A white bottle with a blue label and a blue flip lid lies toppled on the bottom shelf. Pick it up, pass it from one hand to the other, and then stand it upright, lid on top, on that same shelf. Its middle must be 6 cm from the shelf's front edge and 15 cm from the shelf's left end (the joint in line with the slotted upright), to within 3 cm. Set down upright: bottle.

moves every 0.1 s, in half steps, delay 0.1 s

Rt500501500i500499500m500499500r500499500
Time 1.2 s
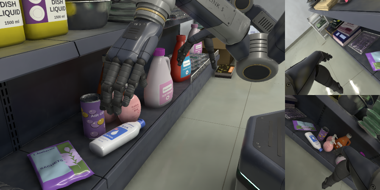C522 R546560463494600497405495530096t515488623i521606624m504606625r487607622l472604602e630562446 L492547364498599510556493583096t515512623i521394624m504394625r487393622l472396602e569540399

R493504497t500503501r500497500l500498501
R480512492499502502500t500514503i500492502m500494500r500497500
R455526484495506505500t500502501i500498501m500497500 L502498500
R432542475492510510500
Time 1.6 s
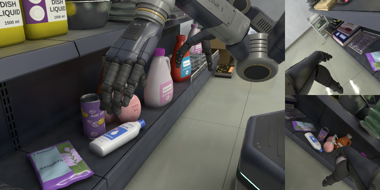C522 R541563462492600495405494532090t515496625i521600626m504602625r488603622l472602603e629562446 L492547364498599510556493583096t515512623i521394624m504394625r487393622l472396602e569540399

R417552468487512513500
R410558466486516518500
R407558462484518520500
R409558462482518521500
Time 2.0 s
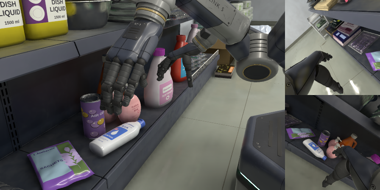C522 R521575454480597486410488543096t515491624i521602625m504603625r488603622l472602603e626562446 L492547364498599510556493583096t515512623i521394624m504394625r487393622l472396602e569540399

R409558462480520521500
R409558462482520521500
R407560464484518520500
R406560468486514518500
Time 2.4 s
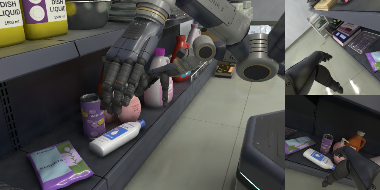C522 R503586447467592478418483555096t515491624i521602625m504603625r488603622l472602603e621561446 L492547364498599510556493583096t515512623i521394624m504394625r487393622l472396602e569540399

R410556476489512513500
R420550484494508510500
R439538492497504507500
R461524499
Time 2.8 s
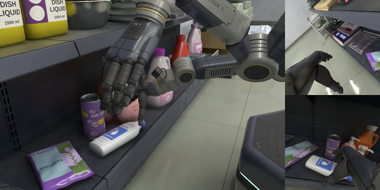C522 R483599442458587475424481562096t515491624i521602625m504603625r487603622l472602603e604555444 L492547364498599510556493583096t515512623i521394624m504394625r487393622l472396602e569540399

R478510501
hold
hold
hold
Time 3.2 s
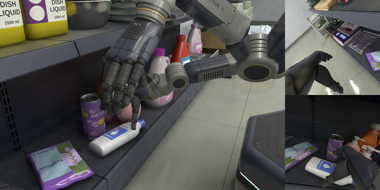C522 R480601442457587475424481562096t515491624i521602625m504603625r487603622l472602603e601554443 L492547364498599510556493583096t515512623i521394624m504394625r487393622l472396602e569540399

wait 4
R496512501
R490530500
R483546498
R479556497
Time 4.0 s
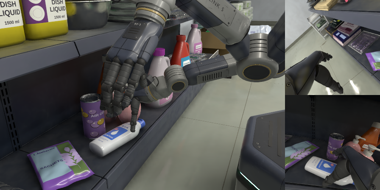C522 R479605442457587475424481562096t515491624i521602625m504603625r487603622l472602603e597552443 L492547364498599510556493583096t515512623i521394624m504394625r487393622l472396602e569540399

R480550492
R483540490
R488526491
R493514496500500500500
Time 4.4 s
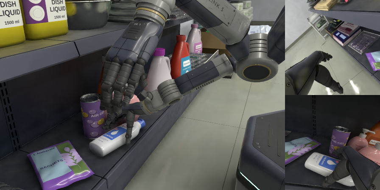C522 R475615440457587475424481562096t515491624i521602625m504603625r487603622l472602603e589546441 L492547364498599510556493583096t515512623i521394624m504394625r487393622l472396602e569540399

R498506500
hold
hold
hold
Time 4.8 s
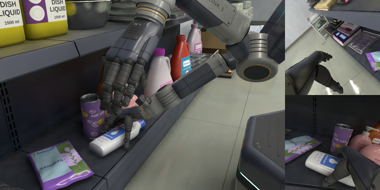C522 R474617440457587475424481562096t515491624i521602625m504603625r487603622l472602603e585542442 L492547364498599510556493583096t515512623i521394624m504394625r487393622l472396602e569540399

Rt500505500i500497500m500495500r500495500l500499501
hold
Ri500496500m500495500r500495500
Ri500496500m500495500r500495500l500497502
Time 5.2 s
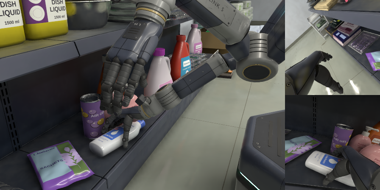C522 R474617440457587475424481562088t515496624i521598626m504598625r488598622l472601604e585542442 L492547364498599510556493583096t515512623i521394624m504394625r487393622l472396602e569540399

Ri500496500m500495500r500495500l500497502
Rt500498499i500496500m500495500r500495500l500497502
Rt500494499i500496500m500495500r500495500l501497502
Ri500496500m500495500r500495500l501496502
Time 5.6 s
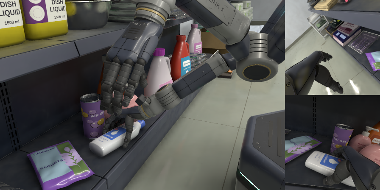C522 R474617440457587475424481562083t515494624i521593626m504591625r488592622l472597606e585542442 L492547364498599510556493583096t515512623i521394624m504394625r487393622l472396602e569540399

Ri500496500m500495500r500495500
Ri500496500m500495500r500495500l500496502
Ri500496500m499500500r500495500l500496502
Ri500496500m500501500r500501500l500495502
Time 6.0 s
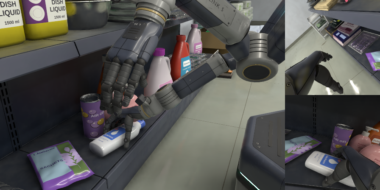C522 R474617440457587475424481562081t515492624i521588626m504587625r488587622l473593608e585542442 L492547364498599510556493583096t515512623i521394624m504394625r487393622l472396602e569540399

Ri500496500r500502500l500501500
Ri500496500
Rt500503501i500499500m500499500r500499500l500499500
Rt500513503i500495500m500496500
Rt500526503i500489499m500493499r500497500
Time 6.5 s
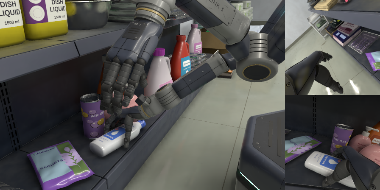C522 R474617440457587475424481562080t515492624i521585626m504589625r488588622l473591609e585542442 L492547364498599510556493583096t515512623i521394624m504394625r487393622l472396602e569540399

Rt501534501i500484498m500491499r500496500l499500500
Rr500496500l499500500
Rt500529499i499482498m500492499r500496500l499499500
Rm500491499r500495500
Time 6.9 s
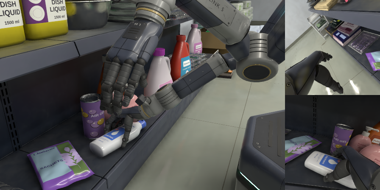C522 R474617440457587475424481562066t516503627i521583625m504585625r488585622l473589609e585542442 L492547364498599510556493583096t515512623i521394624m504394625r487393622l472396602e569540399

hold
hold
hold
Rt498528499
R503492497 L500500502t500493501i500507501m500508500r500508500l500505503
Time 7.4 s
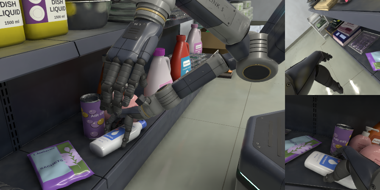C522 R474617440457587475424480562065t517503626i520582625m504583625r487583622l473587610e585542442 L492547364498599510556493583096t515512623i521394624m504394625r487393622l472396602e569540399

R507480494 L502500510502504500500t500495501i500506501m500501500r500506500l500504502
R511466495503496503500 L505500521506510501500t500485503i500508502m500506500r500507500l500506503
R518450496510486508500t498529499m501493499r501496499l501501500 L508500533508516500500t500494500i500505500m500505500r500504500
R525444494519476512500l500504499 L508504543510520500500m500505500r500505500l500502501
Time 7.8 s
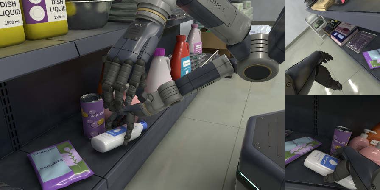C522 R476613439457587475423479560065t515503626i520582626m504583625r487583622l473585610e590547440 L492548367498599513560490579086t515502625i521402626m504399625r488401622l472404606e570540399

R530448489526466516500 L509506547510522500500m500505500
R532458488531462517500 L509506549512522499500t500493500i500503500m500504500
R532466488531460519500 L509506549512522499500t500501500i500501500m500502500
R530472489529460518500 L511506547512522499500t500502500i500499500
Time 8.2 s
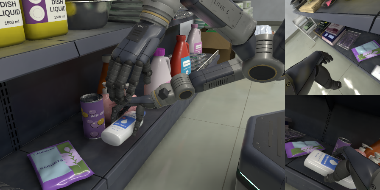C522 R483603437451586482414457529065t514503626i520582626m504583625r488583621l473589609e607556448 L494549379503597522573483566076t515497625i521407626m504406625r488405622l472405607e574540400

R528478489528464516500 L510506543510522500500
R526482490526466516500 L508506541510520500500i500499500
R524482490526466516500 L508506541510518500500
R525484494526466516500 L510508543510520500500
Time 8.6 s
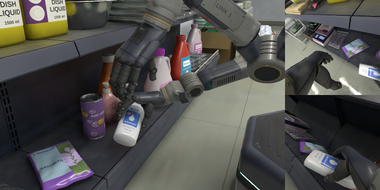C522 R489600435445582485417444496065t514503626i520582626m504583625r488583621l473589609e612556461 L496551389507595529582478552080t515501624i521405626m504405625r488405622l472405607e577541400

R529486493528462516500 L510510543512522499500e515500505
R531488493531460517500 L509510545513522501500
R532488495533460517500 L509508549513522501500
R531488493533460517500t501528499r499496500 L511510547512522499500
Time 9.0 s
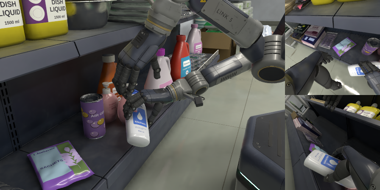C522 R495598433439578486429439465065t515503626i520582626m504583625r488583621l473589609e614553473 L498553398511593535589475538080t515501624i521405626m504405625r488405622l472405607e579541400

R531490493531460517500 L511512547512522499500
R533490492531460517500 L509512547512522499500
R534490494533460519500 L509512547512522499500
R533488492533460519500 L511512547512522499500
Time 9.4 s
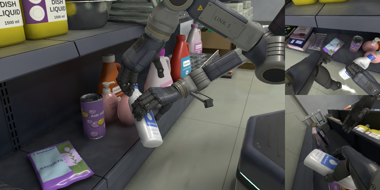C522 R503596431432572485456444430065t517503626i520582626m504583625r487582622l473589609e613545486 L501556410520589541594471518080t515501624i521405626m504405625r488405622l472405607e582542400

R535488490533460517500t497528498i501482497 L511514547512522499500
R538490489531460517500 L511514547512522499500
R540490488529464518500 L508512543513520501500
R538490489526468514500 L507512539511518502500e505498503
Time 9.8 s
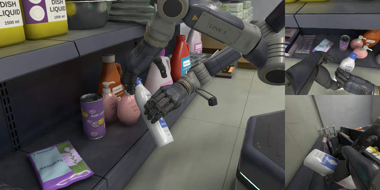C522 R510594428429567481483457411064t516503626i522582625m505583625r487582622l473589609e612540492 L503559419527586544595470501080t515501624i521405626m504405625r488405622l472405607e583543399

R530490489521476511500 L507508529506514501500
R521492491514484507500 L506504517504510499500
R513494495 L502502508
R504496499502498501500 L500500502
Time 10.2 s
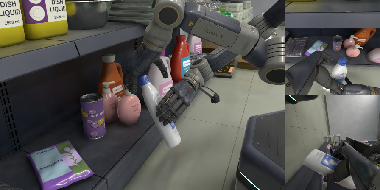C522 R516593426427565478500468405064t516503626i522582625m505583625r487582622l473589609e612535497 L504561425531584545595470491080t515501624i521405626m504405625r488405622l472405607e583542400

R500496500
hold
Rt496528499i499483498m499493498r501496500
hold
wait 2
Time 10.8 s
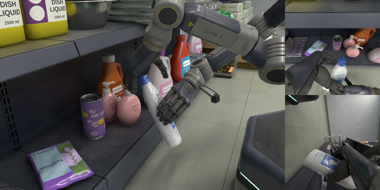C522 R516593426427565478501469405065t515503626i521582626m504583625r488583622l473589609e612535497 L504560425531584545595470491080t515501624i521405626m504405625r488405622l472405607e583542400

R500496498
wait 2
L502498500
L500502500502500500500t500495500i500504500m500505500r500505500l500504502
L497512507501500494500
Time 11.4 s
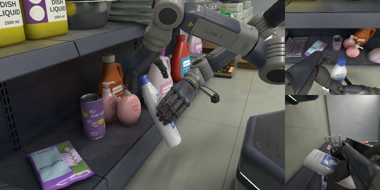C522 R516593426427565478501469405065t515503626i521582626m504583625r488583622l473589609e612535497 L504560425531584546595470491080t515501624i521406626m504406625r488405622l472405607e583542400

L493524512499498486500t500495500i500504500m500505500r500505500l500504502
L492534518499496478500t500495500i500504500m500505500r500505500l500506501
L497542521498496476500t500495500i500504500m500505500r500505500l500506501
L504546526498498484500t500496500i500504500m500505500r500505500l500503500
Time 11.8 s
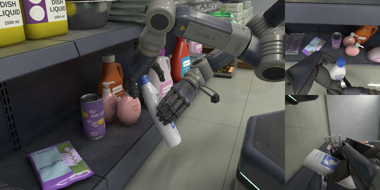C522 R516593426427565478501469405065t515503626i521582626m504583625r488583622l473589609e612535497 L503565428539580546591460492069t515495624i521411626m504412625r488411622l473411609e580540401

L510544524498498492500t500496500i500504500m500505500r500505500l499499499
L510532518t500496500i500504500m500505500r500505500l499497498
L509518510t500496500i500505500m500505500r500505500l499496498
L505506505t500496500i500505500m500505500r500505500l499496498
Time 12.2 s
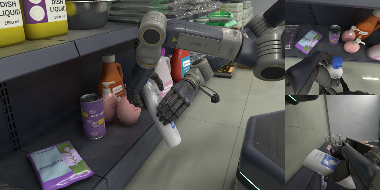C522 R516593426427565478501469405065t515503626i521582626m504583625r488583622l473589609e612535497 L504574433545577545588452494057t515490624i521416626m504418625r488418622l473418611e580541401

Lt500496500i500505500m500505500r500505500l499495498
Lt500496500i500505500m500505500r500505500l499492498
Lt500496500i500505500m500505500r500505500
Lt500496500i500505500m500505500r500505500
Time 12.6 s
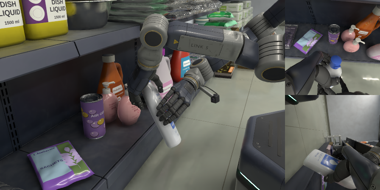C522 R516593426427565478501469405065t515503626i521582626m504583625r488583622l473589609e612535497 L505575434545577545588453494047t515485624i521422626m504424625r488424622l473415610e581541401

Lt500501500i500506500m500500499r500505500
Li500506500r499500500
Li500503500m500499500r500499500
Lt500488499i500503499m500504500r500501500
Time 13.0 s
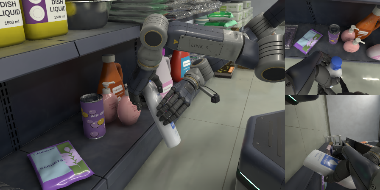C522 R516593426427564478501469405065t515503626i521582626m504583625r488583622l473589609e612535497 L505575433544577545588453494043t515485625i521428626m504426625r487428622l472410609e581541401

Lt502475495i500510497m500507499r501503499l500501500
Lt503466490i500516495m500510497r500505499
Li499518495l500502500
Lt502468491i499519495m500511497l500502501
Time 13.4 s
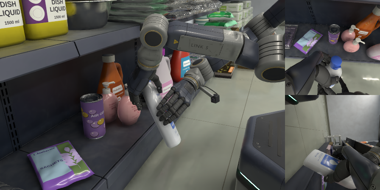C522 R516593426427564478501469405065t515503626i521582626m504583625r488583622l473589609e612535497 L505575433544577545588453494039t516481624i521428625m504426625r487427622l472411609e581541401

Lr501505499l500503501
Ll500502500
Ll500499500
Ll500499500
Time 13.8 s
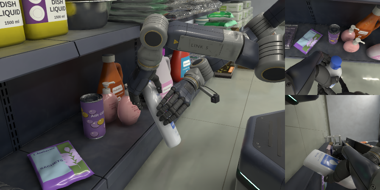C522 R516593426427564478501469405065t515503626i521582626m504583625r488583622l473589609e612535497 L505575433544577545588453494039t515481624i521428625m504427625r488427622l472414610e581541401

hold
Ll501500500
R500498500500500500500t498519500i500489499m500496499r500497500
R502498500t499504500i500497500m500499500r500499500
R502496501t500499500i500501500m500501500r500501500l500501500
R504496501t500498500i500503500m500502500r500503500l500502499
R506494501t500498501i500504500m500504500r500504500l500504499
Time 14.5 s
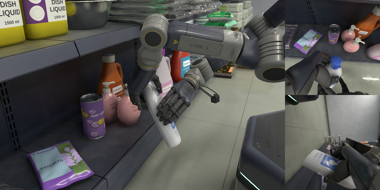C522 R516593426427564478501468405067t515501625i522582626m504583625r488583622l473589609e612535497 L505576433545577545588453494039t515481624i521428625m504427625r488427622l473412610e581541401

R513490501t500496500i500507500m500507500r500507500l500507497
R519484504t500491498i500520499m500520500r500520500l499512495 L500496500
R533472511t500490497i500519498m500518500r500517500
R551462515t500493498m500513500 L496496499502498501500
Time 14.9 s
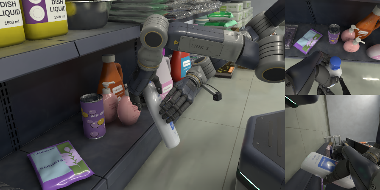C522 R518591427427564478501468405084t515495625i522594626m504593626r488594623l473594607e614533499 L505576433544577545588453494039t514481624i521428625m504426625r488427622l473412610e581541401

R562454520501500496500r500505499l499506497 L485494499503496505500
R571454520502500491500 L471492499503494514500
R573454522504500489500i500504499 L455490500507488523500e504502499
R573458522505500486500 L445490501512482532500
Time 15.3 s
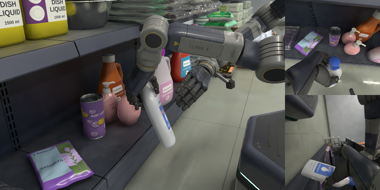C522 R531582431429567479500469405096t515488623i521602626m504606626r488606622l472603603e623524508 L502576434539578548591458495039t514481624i521428625m504426626r488427622l473412610e581542400

R567466521505500486500 L443490501513480538500
R556474518502500489500 L444490499513478538500t505468490m501512496l500499500
R540482513501498494500 L440494500515478538500
R524490507 L439500502514482534500
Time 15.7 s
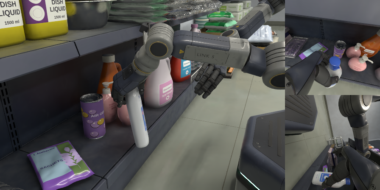C522 R547574436435574481497472404096t515488623i521605625m504606626r488607621l472604602e632508516 L486574434507580560599486508039t515481624i521428625m504427625r488428622l473412610e586546396

R509496502 L442512505507488523500
L450518507503494512500
L468518505
L484510504502498501500
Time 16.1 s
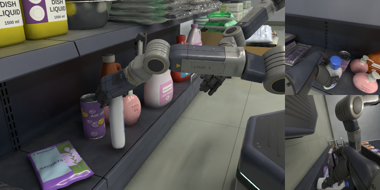C522 R549573437436574480497472404096t515488623i521605625m504606626r488607621l472604602e633507516 L474578436491576564599499514039t516481624i521428625m504427625r488428622l473412610e582546395

L494502501
Lt501468490r500504499
L500496498
hold
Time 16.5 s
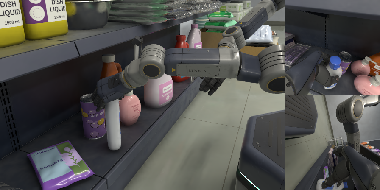C522 R549573437436574480497472404096t515488623i521605625m504606626r488607621l472604602e633507516 L473579436491576564599500515039t516481624i521428625m504427625r488428622l473412610e581546395

hold
L501500498
L501504498
L500506500
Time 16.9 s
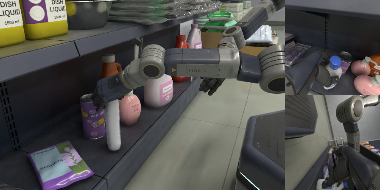C522 R549573437436574480497472404096t515488623i521605625m504606626r488607621l472604602e633507516 L473580436490576564599500515039t516481624i521428625m504427625r487428621l473412610e581546395

L500504500
L500502498
L501504498
L501506498
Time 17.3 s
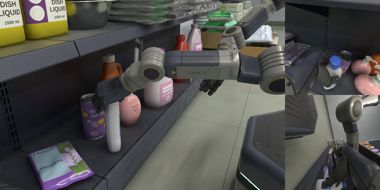C522 R549573437436574480497472404096t515488623i521605625m504606626r488607621l472604602e633507516 L473581436490576565599500515039t516481624i521428625m504427625r487428621l473412610e581547394

L500496498
L500496500
hold
hold
